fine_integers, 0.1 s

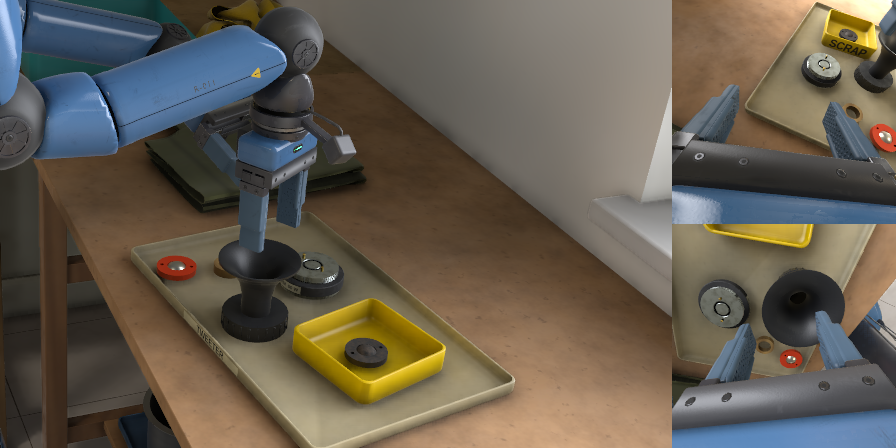R 449 -168 127, 0 0 -100, -83 -56 0, 68. L 539 56 94, 39 -80 -46, -90 -44 0, 94. Base. Camera -31 -1185 736, 43 77 -47, 90 -43 11
44949,-16835,12719,27755,-14684,44,6765,53895,5585,9356,19422,-12177,11854,9400,0,0,0

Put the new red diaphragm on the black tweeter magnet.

42556,-13038,12625,29993,-9318,57,6765,53905,5580,9342,19414,-12167,11861,9400,13,-5,-1
